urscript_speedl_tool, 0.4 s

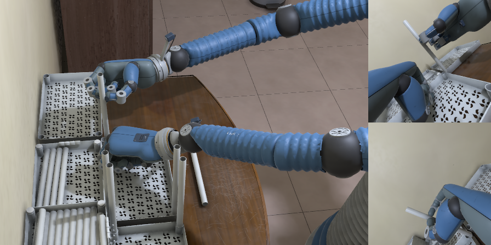R -201 1090 1319, -28 1 -96, -96 8 28, 0, tips 28 56 175, 33 90 179, 11 72 101, -19 69 90. L -156 1275 1223, -35 93 10, 91 36 -22, 0, tips 37 -70 129, 33 -75 197, 10 -70 120, -18 -65 106. Camera 1978, 2 67 75, 100 -4 0

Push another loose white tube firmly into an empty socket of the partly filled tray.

speedl(in_tool([0.000, 0.000, 0.001, 0.01, 0.01, -0.01]), a=5) # right
rq_move(255) # right
set_thumb([0.000, 0.000, 0.000]) # right
set_index([0.000, 0.000, 0.000]) # right
set_middle([0.000, 0.000, 0.000]) # right
set_ring([0.000, 0.000, 0.000]) # right
speedl(in_tool([-0.001, 0.000, 0.000, 0.00, 0.00, 0.00]), a=5) # left
rq_move(255) # left
set_thumb([0.000, 0.000, 0.000]) # left
set_index([0.001, 0.011, -0.005]) # left
set_middle([0.000, 0.000, 0.000]) # left
set_ring([0.000, 0.000, 0.000]) # left
